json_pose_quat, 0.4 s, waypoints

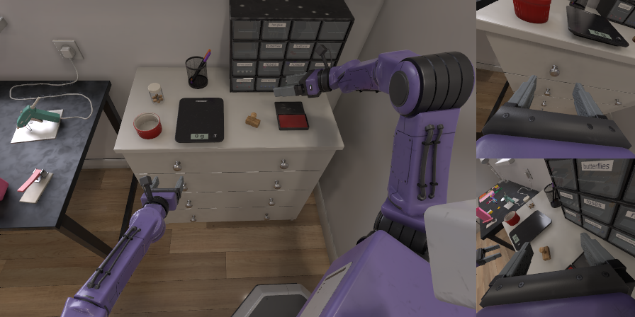R 553 -492 297, 84 25 -49, 18 -96 -19, 94. L 647 -40 114, 58 -67 -47, -73 -68 6, 72. Camera 217 124 854, 37 -43 -82, -74 -68 3
{"right": {"position": [0.553, -0.492, 0.297], "rotation": [0.128, -0.861, -0.034, -0.491], "gripper": 0.094}, "left": {"position": [0.647, -0.040, 0.114], "rotation": [0.228, 0.791, -0.331, 0.461], "gripper": 0.072}}

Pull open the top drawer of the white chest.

{"right": {"rotation": [0.128, -0.861, -0.035, -0.491]}, "left": {"position": [0.674, -0.080, 0.074], "rotation": [0.192, 0.803, -0.333, 0.455], "gripper": 0.069}}
